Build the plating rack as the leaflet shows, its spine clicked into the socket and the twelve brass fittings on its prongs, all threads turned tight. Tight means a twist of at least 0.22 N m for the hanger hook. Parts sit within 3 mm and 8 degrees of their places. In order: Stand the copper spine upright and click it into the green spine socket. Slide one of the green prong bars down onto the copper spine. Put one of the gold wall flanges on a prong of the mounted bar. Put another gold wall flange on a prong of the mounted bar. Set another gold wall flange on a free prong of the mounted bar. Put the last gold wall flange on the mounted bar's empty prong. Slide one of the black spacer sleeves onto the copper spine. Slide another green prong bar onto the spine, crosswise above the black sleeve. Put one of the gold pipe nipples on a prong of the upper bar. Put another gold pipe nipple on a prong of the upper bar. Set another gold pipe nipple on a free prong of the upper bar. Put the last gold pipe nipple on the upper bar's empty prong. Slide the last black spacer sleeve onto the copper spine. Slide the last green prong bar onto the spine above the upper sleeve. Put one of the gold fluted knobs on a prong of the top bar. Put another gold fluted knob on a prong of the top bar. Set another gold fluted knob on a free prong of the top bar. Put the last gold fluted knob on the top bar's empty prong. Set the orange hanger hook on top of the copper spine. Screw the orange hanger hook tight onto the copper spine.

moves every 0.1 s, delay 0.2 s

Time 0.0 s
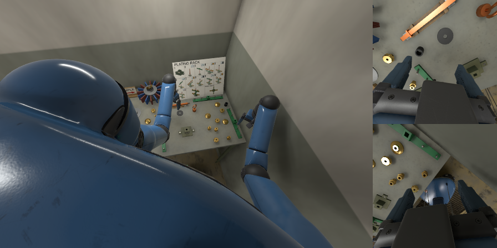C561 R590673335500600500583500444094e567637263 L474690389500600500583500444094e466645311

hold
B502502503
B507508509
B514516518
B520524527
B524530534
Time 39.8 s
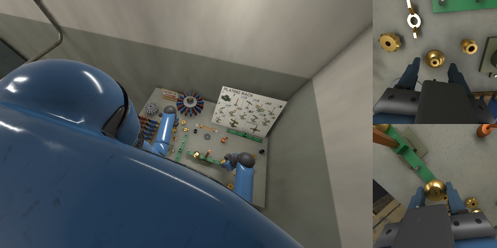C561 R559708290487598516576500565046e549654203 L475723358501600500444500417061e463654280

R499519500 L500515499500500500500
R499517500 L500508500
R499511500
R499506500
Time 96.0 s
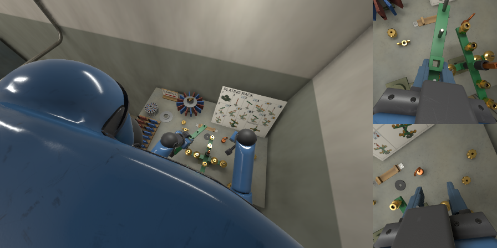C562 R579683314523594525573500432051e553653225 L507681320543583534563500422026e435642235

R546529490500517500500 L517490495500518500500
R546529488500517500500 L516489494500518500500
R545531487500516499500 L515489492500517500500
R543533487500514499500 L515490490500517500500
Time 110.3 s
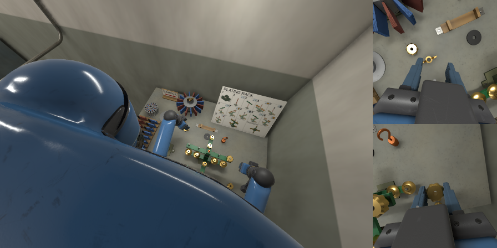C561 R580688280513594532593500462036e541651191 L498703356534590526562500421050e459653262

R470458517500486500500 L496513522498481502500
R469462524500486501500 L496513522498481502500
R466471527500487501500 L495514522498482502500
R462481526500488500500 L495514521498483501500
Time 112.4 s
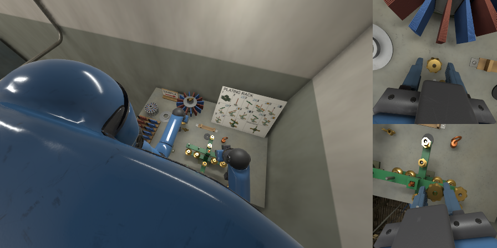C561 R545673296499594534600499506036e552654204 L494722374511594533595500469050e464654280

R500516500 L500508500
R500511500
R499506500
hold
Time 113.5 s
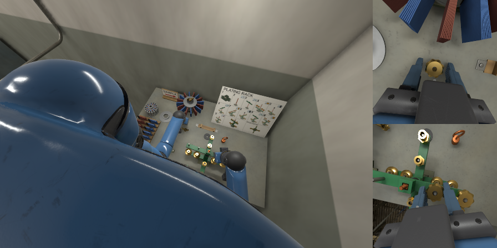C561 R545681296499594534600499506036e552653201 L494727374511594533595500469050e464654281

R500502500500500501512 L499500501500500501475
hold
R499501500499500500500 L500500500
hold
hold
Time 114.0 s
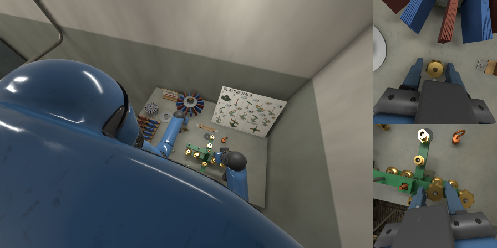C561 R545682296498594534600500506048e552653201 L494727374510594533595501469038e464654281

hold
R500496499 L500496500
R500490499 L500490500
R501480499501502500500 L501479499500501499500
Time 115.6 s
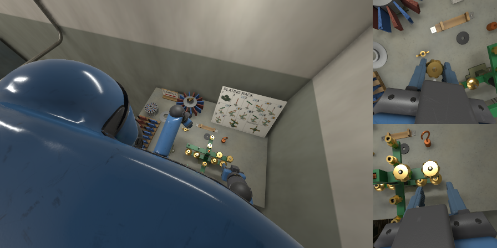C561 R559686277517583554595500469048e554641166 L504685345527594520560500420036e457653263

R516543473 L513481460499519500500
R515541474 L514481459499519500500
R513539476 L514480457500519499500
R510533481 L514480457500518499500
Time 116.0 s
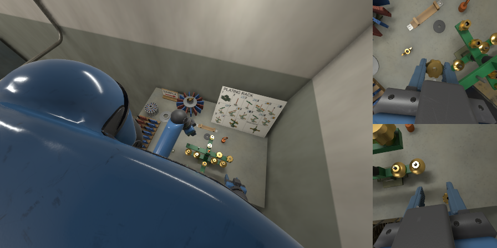C561 R566705265518582554595500468048e540635158 L510677327531594512535500406036e452652258

R507524488 L514480457499517500500
R504515495 L512485464499514500500
R502509499 L509495474499510500500
R501506500 L506501484499506500500
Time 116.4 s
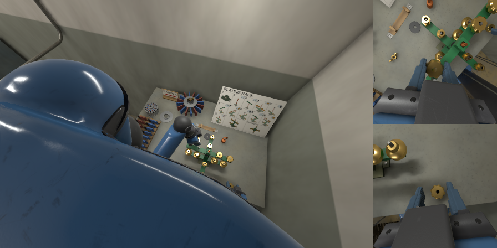C561 R569716259518582554595500468048e527634161 L516669311533594505513501401036e447651257

R500505499 L503504493
R500503499 L501505499
R500501500 L500504500
L499503500
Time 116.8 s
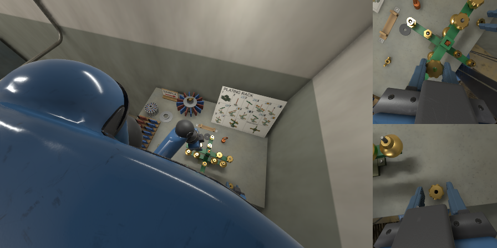C561 R569719258518582554595500468048e525635163 L517670305534594502505500400036e444651257

hold
hold
hold
hold
R500508500501500500500 L502500499501501499500
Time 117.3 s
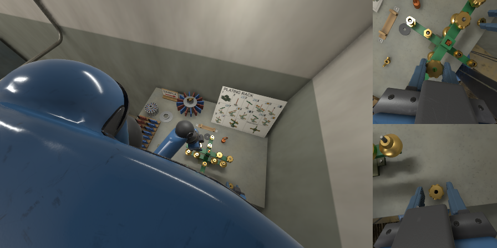C561 R569719259518582554595500468048e526635163 L517672305534594502506500400036e443651257

R500517500 L503502499
R500519500 L501505500
R500515501 L500508500
R500508500 L500513500
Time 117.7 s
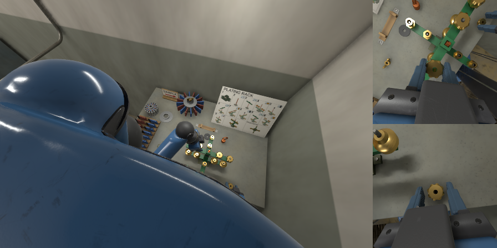C561 R569725259518582555595500469048e526637165 L518673305534594502505501400036e443650257

L500517500
L500516500
L500512499
R500500500
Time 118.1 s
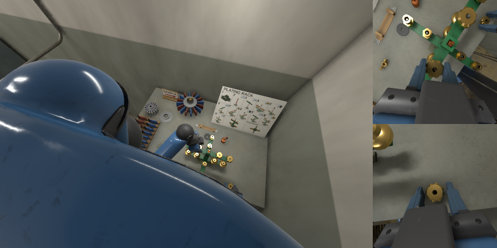C561 R569727259518582555595500469048e526638166 L518680305534594502505500400036e440650255

L500501500
hold
hold
R500500500500500500476 L500500500500500500512
hold
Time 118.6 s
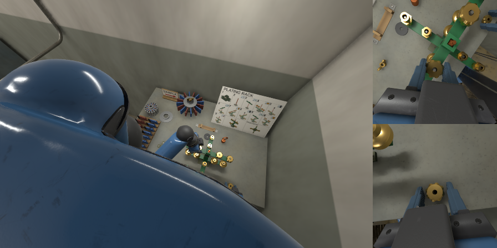C561 R569727259518582555595500468048e526638166 L518681305534594502505501400036e440649254

hold
hold
hold
hold
L500499500
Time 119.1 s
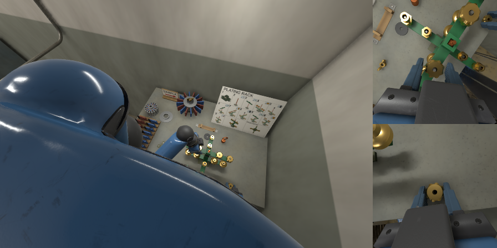C561 R569727259518582555595500468036e526638166 L518681305534594502505501400048e440649254

L500494500
L501486501
L505478502
L509472503501500499500
L516472505
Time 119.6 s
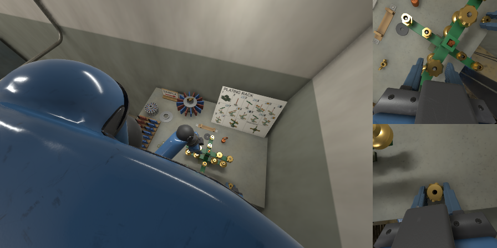C561 R569727259518582555595500468036e526638166 L518678305534594502505501400048e441650255

R500498500 L522475508502500498500
R500493500 L529479511503500498500
R500486501 L534484512503500498500
R497474501500498500500 L540488514503500497500
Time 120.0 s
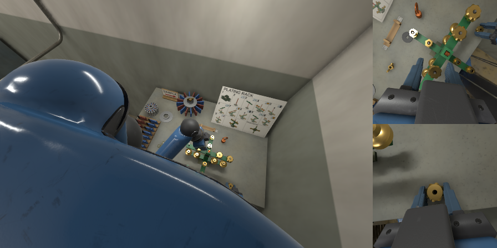C561 R569727259518582555595500468036e526637166 L525666307536593504505503400048e449653263

R494461502500494500500 L545490516503500497500
R488454504500490500500 L548492517504500497500
R481452507501487500500 L548494519505499496500
R474455510501485500500 L540496520504500496500
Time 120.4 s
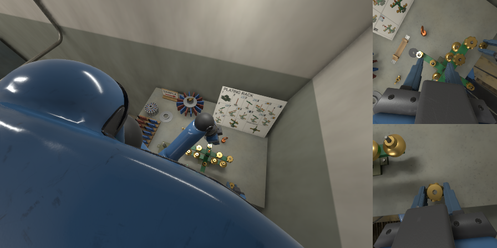C561 R567713259515582555597500474036e525633161 L545660314540591509505508400048e468654277

R468460512500485500500 L530496520503500497500
R464468513500485500500 L517496518503500498500
R463475513501486500500 L507496516
R461478515501485500500 L499497516502500498500
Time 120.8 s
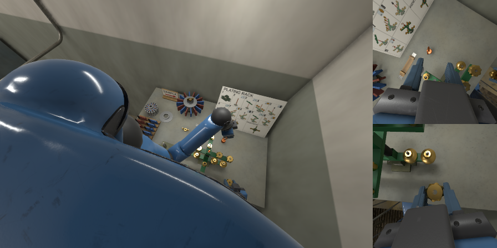C561 R557696263504582557600500493036e538631153 L560659322544589514506513401048e477652282

R457478519500483500500 L493497516502500498500
R454477523500482500500 L486497515502500498500
R455477526500482500500 L480497516502500498500
R459477529500482501500 L472497518503500498500
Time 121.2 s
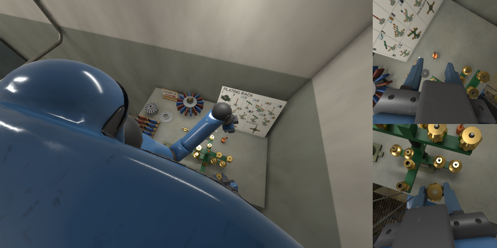C561 R537685271489582557598499519036e566638163 L559657330546587517506516401048e477652284

R463476532500482500500 L462496520504500498500
R466476534500482500500 L455496521504500497500
R469477537500483500500 L451496522504500497500
R472478540500484500500 L452496522504500497500
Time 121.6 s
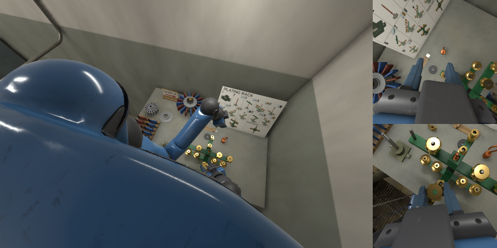C561 R522676282476582553591499542036e564646178 L548656337548585520506520402048e472653282

R473480541500484500500 L457496520504500498500
R476486539500486500500 L466497516503500499500
R480494535500489500500 L477498511502500499500
R485503525500492501500 L488499505
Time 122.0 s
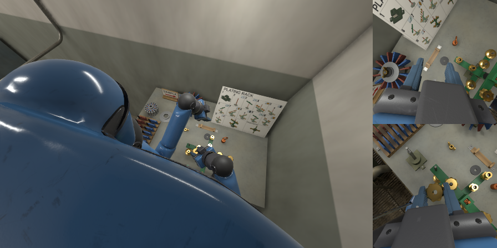C561 R509667299464582545577499564036e554654205 L528654346552581525507525403048e464654277

R491509513500495501500 L496500501
R497510505501497500500
R500508500
R500506499
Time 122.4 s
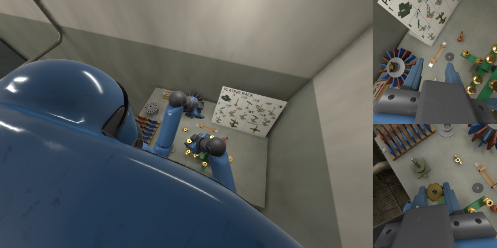C562 R502668311458582539568500574036e549654218 L521654349553580526507526404048e463654275

R500504500 L500499500
R500503500
hold
R500500500
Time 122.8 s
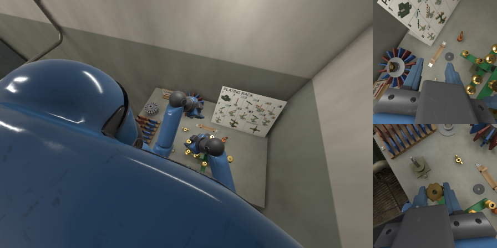C561 R502671311458582539567499574036e549654218 L521653349553581526507527404048e463654276

hold
hold
hold
hold
hold
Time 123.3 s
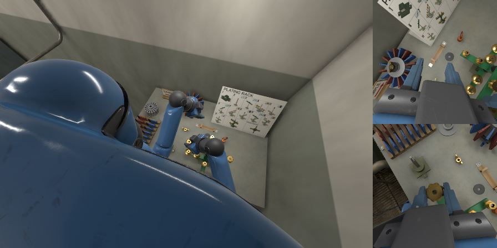C561 R502671311458582539567499574036e549654218 L521653349553581526507527404048e463654276

L500500499
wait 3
R499504499499500500500
R499510499
R500516499
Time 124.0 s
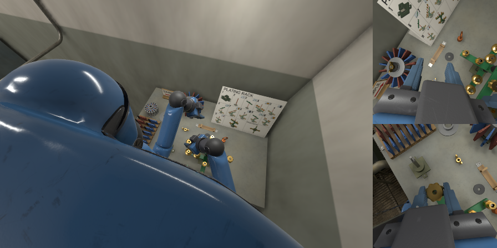C561 R502672311458582539567500574036e549654218 L521653349553581526507527404048e463654275

R500518499
R500516499
R500511499
R500506500
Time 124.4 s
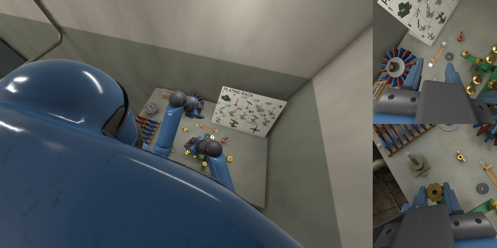C561 R502678311458582538567500574036e550654216 L521654349553581526507527404048e463654275

hold
hold
hold
R500499500500500500512
hold
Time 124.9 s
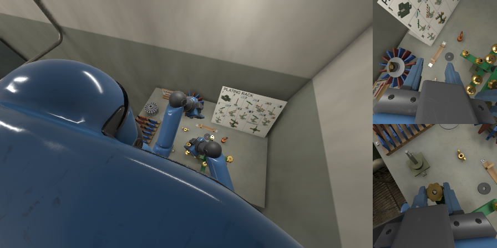C561 R502681311458582538567500574036e550654215 L521654349553581526507527404048e463654275

hold
hold
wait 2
R500497499
R500490499
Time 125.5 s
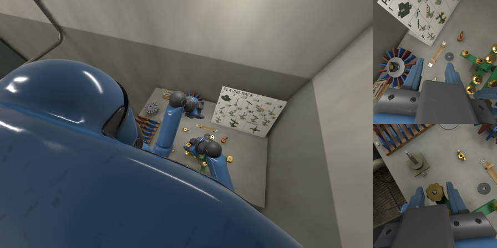C561 R502680311458582539567500574048e550654215 L521654349553581526507527404048e463654275

R501481499500499500500
R503472498
R508472500501499500500
R514480506501499500500
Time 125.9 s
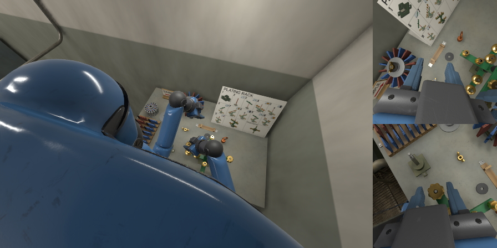C561 R502673310457582538567500574048e550654217 L521654349553581526507527404048e463654275

R520490514500499500500
R526498520500499500500
R533504525500498500500
R538508529499497498500
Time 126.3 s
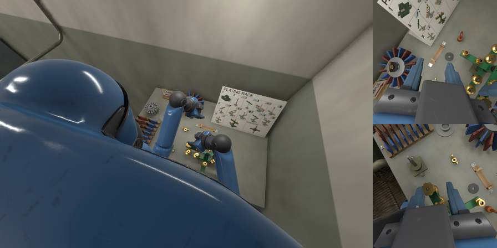C561 R509667314457582538566499575048e549654220 L521653349553581526507527404048e463654276

R542510531498495496500
R543511531495492493500
R543511530493490490500
R543511530493490488500
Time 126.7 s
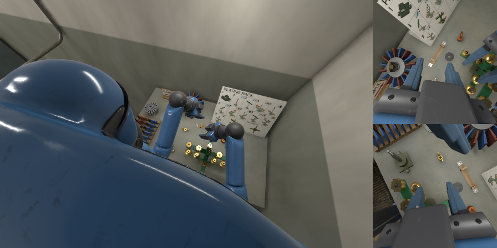C561 R529672329458585531559499581048e551651236 L521653349553581526507527404048e463654276

R544512528493489487500
R545513524493489486500
R543515516494490487500
R540518505495491488500
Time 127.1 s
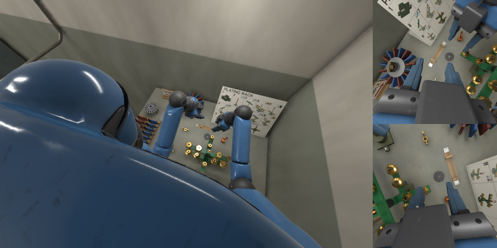C561 R548677341471594515544499590048e556643255 L521654349553581526507527404048e463654275

R534522494496491488500
R528529486496492488500
R521535483497492489500
R515540485497492490500
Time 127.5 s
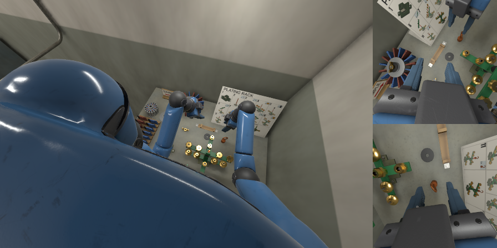C561 R562685341484599506532499595048e558640259 L521654349553581526507527404048e463654275

R510537490497494491500
R505527494498497493500
R502517497499498496500
R501509499
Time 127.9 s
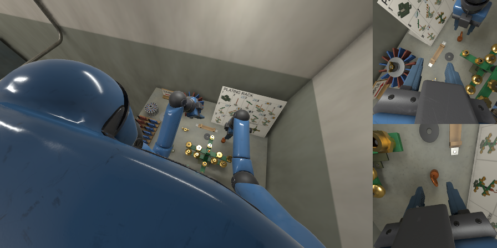C561 R568702335499600500522500597048e557643256 L521653349553581526507527404048e463654275

R500505500
R500504499
R500503499
hold
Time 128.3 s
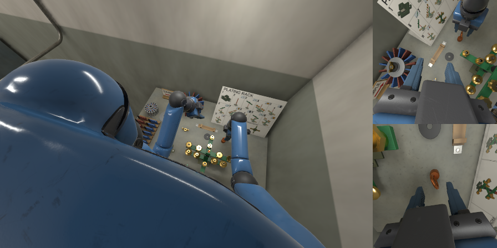C561 R569706335500600500521500598048e557643256 L521654349553581526507527404048e463654275

hold
hold
R500509501500500500496
R500519501
R500525500
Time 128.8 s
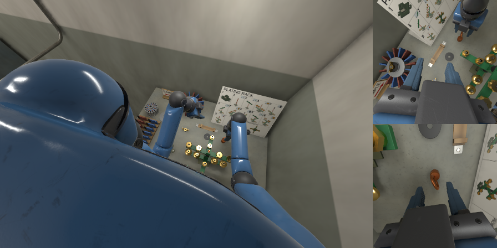C561 R569707335500600500521500598048e557643256 L521654349553581526507527404048e463654275

R500527500
R500531500
R500532500
R500527500
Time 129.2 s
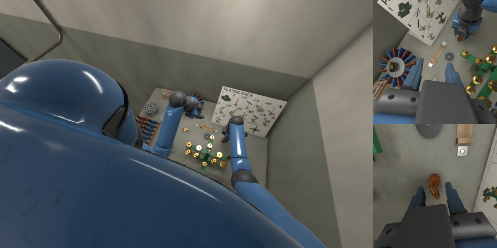C561 R569717335500600499521501598044e557642258 L521653349553581526507527404048e463654275

R500518500
R500508499
R500502500
R500500500
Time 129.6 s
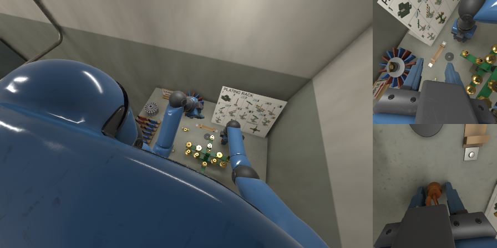C561 R569729335500600499521501598044e558639262 L521654349553581526507527404048e463654275

hold
R500499500500501500475
hold
hold
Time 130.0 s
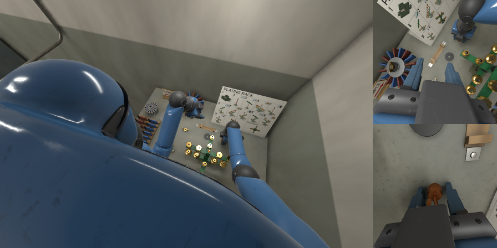C561 R569729335500600500522500598044e558639262 L521653349553581526507527404048e463654276

hold
hold
hold
R500499500
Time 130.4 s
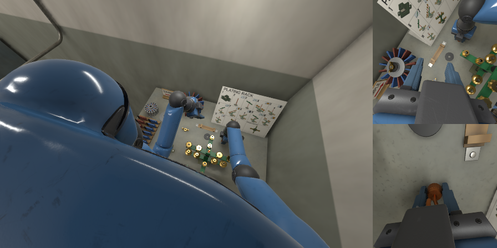C561 R569729335500600500522500598030e558639262 L521654349553581526507527404048e463654275

R500494500
R500485500501500500500
R500473500502500500500
R500461499503500499500
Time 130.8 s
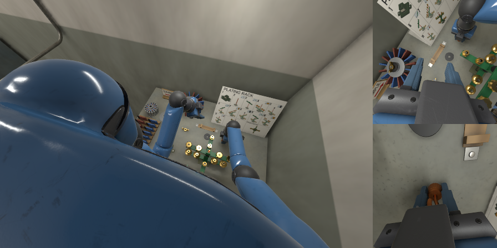C561 R569727335500600500522500598029e558639262 L521654349553581526507527404048e463654275

R500452500503500499500
R499449501504500500500
R500447502505500500500
R500447502505500499500
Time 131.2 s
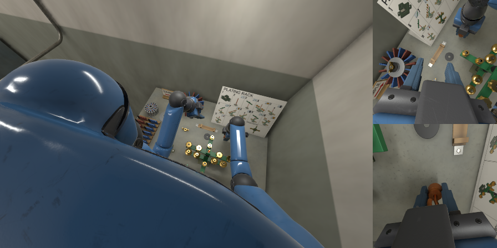C561 R569709335501600505522495597029e557644254 L521653349553581526507527404048e463654276

R500447502504500499500
R500448501504500499500
R500451501504500499500
R500457501503500500500
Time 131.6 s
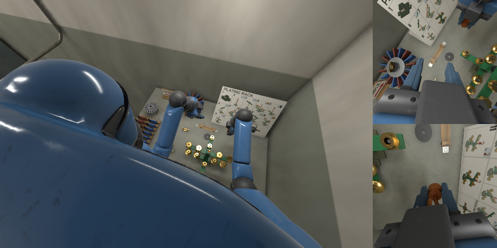C561 R569683336502599513522486597029e556645251 L521654349553581526507527404048e463654275

R500468501502500500500
R500480501
R500491501
hold
